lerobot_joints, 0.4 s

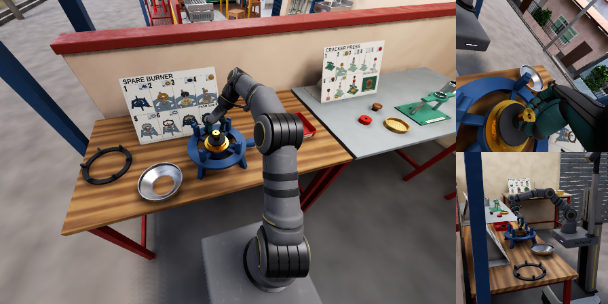R joints 14 39 14 65 26 90 -112, 516 47 966, 0 0 -100, -27 96 0, 22, tips 13 22 104, 18 56 105, 3 57 105. Torso joints 489. Base. Camera 14 138 1457, 62 -17 -77, -27 -96 0
{"j1.pos": 14.1, "j2.pos": 39.4, "j3.pos": 13.6, "j4.pos": 64.6, "j5.pos": 26.3, "j6.pos": 89.7, "j7.pos": -111.6, "grip.pos": 27, "thumb_x.pos": 13.2, "thumb_y.pos": 21.8, "thumb_z.pos": 103.9, "index_x.pos": 18.4, "index_y.pos": 56.4, "index_z.pos": 104.9, "middle_x.pos": 3.0, "middle_y.pos": 56.5, "middle_z.pos": 105.3, "t1.pos": 489.0, "forward.pos": 0.0, "left.pos": 0.0, "turn_left.pos": 0.0}

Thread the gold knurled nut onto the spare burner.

{"j1.pos": 14.5, "j2.pos": 20.5, "j3.pos": 9.2, "j4.pos": 92.5, "j5.pos": 37.1, "j6.pos": 57.8, "j7.pos": -85.4, "grip.pos": 9, "thumb_x.pos": 14.8, "thumb_y.pos": 41.1, "thumb_z.pos": 97.5, "index_x.pos": 17.4, "index_y.pos": 44.4, "index_z.pos": 101.2, "middle_x.pos": 3.5, "middle_y.pos": 48.7, "middle_z.pos": 102.5, "t1.pos": 489.0, "forward.pos": -0.1, "left.pos": 0.1, "turn_left.pos": 0.0}
